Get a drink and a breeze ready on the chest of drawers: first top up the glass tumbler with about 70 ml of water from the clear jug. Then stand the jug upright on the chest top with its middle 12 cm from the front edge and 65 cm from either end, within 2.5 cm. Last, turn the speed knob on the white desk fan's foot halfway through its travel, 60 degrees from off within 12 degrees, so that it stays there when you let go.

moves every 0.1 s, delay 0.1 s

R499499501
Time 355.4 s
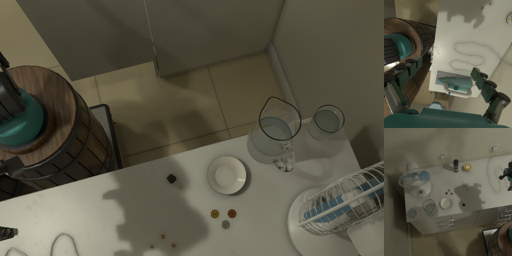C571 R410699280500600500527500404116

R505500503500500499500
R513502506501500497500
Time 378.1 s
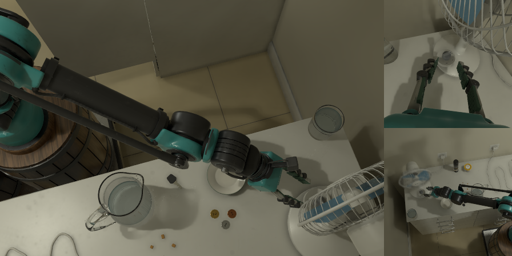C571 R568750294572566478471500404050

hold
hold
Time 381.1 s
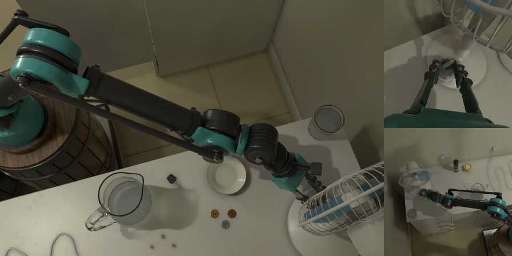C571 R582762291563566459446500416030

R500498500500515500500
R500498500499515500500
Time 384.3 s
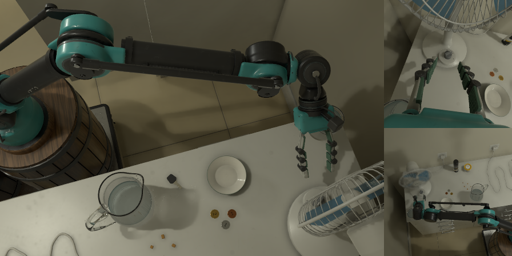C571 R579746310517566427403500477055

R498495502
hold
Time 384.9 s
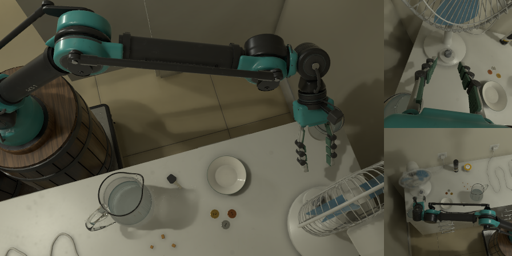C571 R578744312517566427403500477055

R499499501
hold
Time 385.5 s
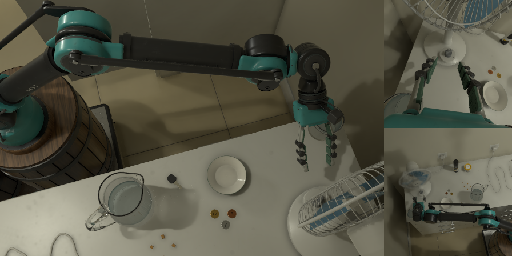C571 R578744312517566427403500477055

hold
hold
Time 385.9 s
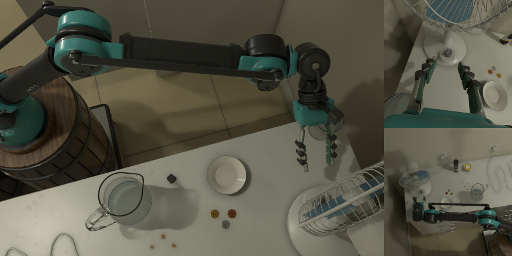C571 R578744312517566427403500477055

hold
hold
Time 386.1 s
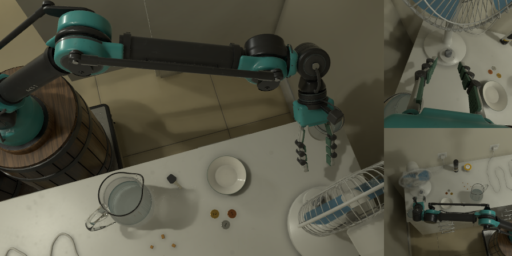C571 R578744312517566427403500477055

hold
hold
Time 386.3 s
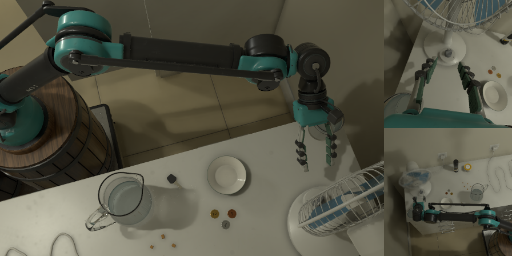C571 R578744312517566427403500477055

hold
hold
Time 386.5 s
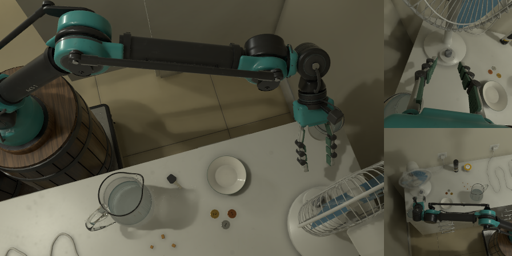C571 R578744312517566427403500477055

hold
hold
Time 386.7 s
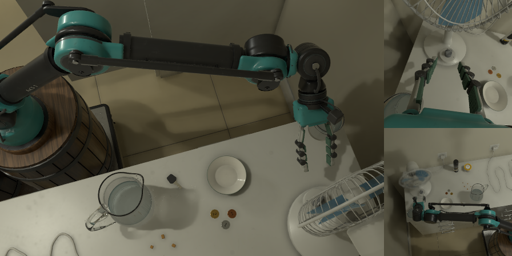C571 R578744312517566427403500477055

hold
hold
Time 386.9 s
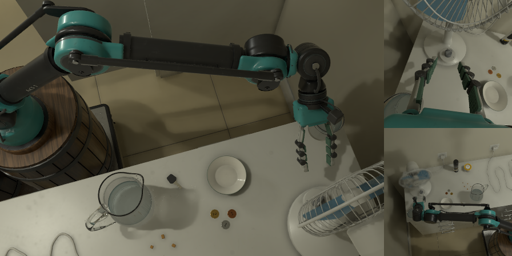C571 R578744312517566427403500477055

hold
hold
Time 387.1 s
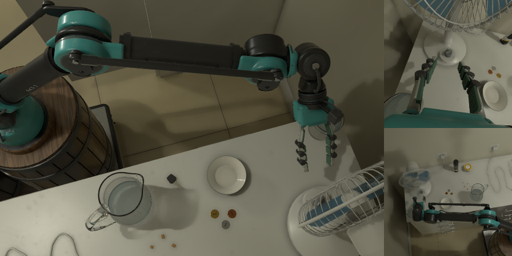C571 R578744312517566427403500477055

hold
hold
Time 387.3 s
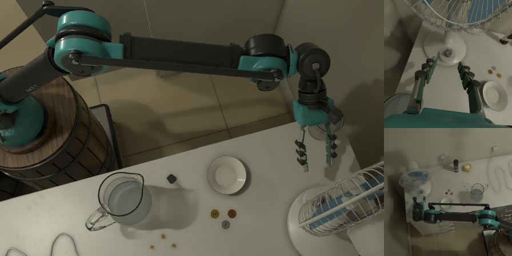C571 R578744312517566427403500477055

done
